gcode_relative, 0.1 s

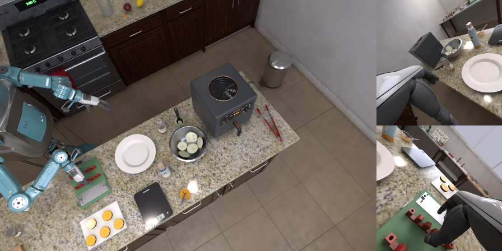R 405 -348 79, 0 0 -100, 43 -90 0, 38, tips 15 8 125, 15 78 126, 6 44 75. L 562 -15 299, 0 0 -100, -100 0 0, 96, tips 15 12 123, 21 -106 124, 4 -106 125. Base. Camera 1086 -737 1418, -2 43 -90, 99 -12 -8

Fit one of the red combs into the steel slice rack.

T1 G91 G1 X0.1 Y0.3 Z-4.2 A0.0 B0.0 C0.0 S24.6
T1 M100 (thumb) 0.0 2.2 0.1
T1 M100 (index) 0.0 -1.4 0.0
